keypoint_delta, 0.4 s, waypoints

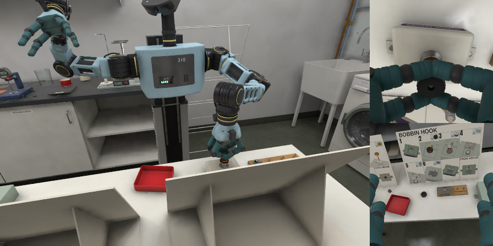R -398 41 625, 23 51 -83, -97 14 -18, 112, tips 19 -66 131, 19 66 131, -19 66 131, -19 -66 131. L 117 409 534, 0 100 1, 96 0 26, 0, tips 19 4 108, 19 -3 107, -19 -6 109, -19 5 109. Base. Camera 485, -2 46 89, 100 4 0

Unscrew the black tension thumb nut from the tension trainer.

R500500500 L499499501510501505494501491t500509502i500491502m500494500r500507500 B500499500
